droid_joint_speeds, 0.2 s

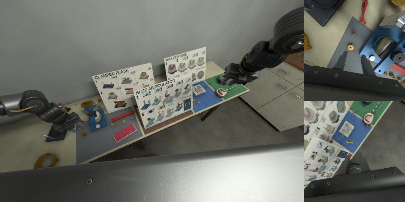R joints 131 62 -126 128 -78 -5 -4, 464 -435 342, 32 -14 -94, -40 -91 0, 26. L joints 86 65 -118 113 -61 -13 -8, 385 440 97, 0 0 -100, 60 -80 0, 42. Torso joints 891. Base. Camera 122 -7 725, 56 -5 -83, -9 -100 0

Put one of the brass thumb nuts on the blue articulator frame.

[-0.01, 0.00, 0.00, -0.03, 0.01, 0.00, -0.03, 0.76, -0.28, 0.00, -0.03, -0.16, 0.27, -0.11, 0.04, 0.62, 0.000, 0.000, 0.000, 0.00]
